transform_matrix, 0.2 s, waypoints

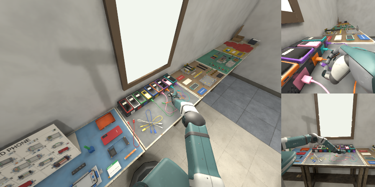R 647 568 28, 5 75 -66, 100 -5 2, 1, tips 18 34 107, 22 55 110, 7 45 62. Base. Head 52 50. Camera -13 234 825, 40 51 -77, 79 -62 0
matrix: 0.023 0.998 0.051 0.647 0.659 -0.054 0.750 0.568 0.752 0.016 -0.659 0.028; gripper: 0.001; thumb: 0.018 0.034 0.107; index: 0.022 0.055 0.110; middle: 0.007 0.045 0.062
base: 0.000 0.000 0.000
head: 0.908 0.873

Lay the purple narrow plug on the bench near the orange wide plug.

matrix: 0.026 0.998 0.060 0.646 0.644 -0.063 0.762 0.567 0.764 0.019 -0.645 0.008; gripper: 0.000; thumb: 0.021 0.046 0.100; index: 0.021 0.044 0.102
base: 0.000 0.000 -0.001
